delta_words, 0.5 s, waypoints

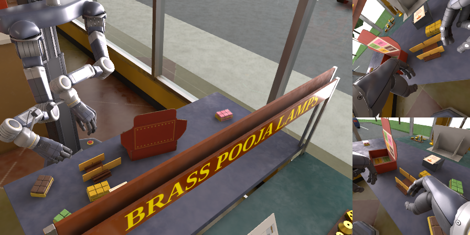R -412 862 857, 21 85 49, 92 0 -40, 22, tips 15 28 125, 23 65 125, 6 65 125, -10 40 66, -21 39 60. L -357 855 1002, 1 99 11, -89 -4 46, 22, tips 15 -29 125, 24 -65 126, 6 -65 125, -10 -40 66, -21 -39 59. Base. Camera 963, 4 60 80, 100 -7 0

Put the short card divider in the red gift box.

R right 0 open 1t500500499i500500500m500500500l500500499 L right 25 down 22 away 10 tipaway 1 ccw 6 tipright 3 open 1t500500500i501500500m500500500r500500500l500500500
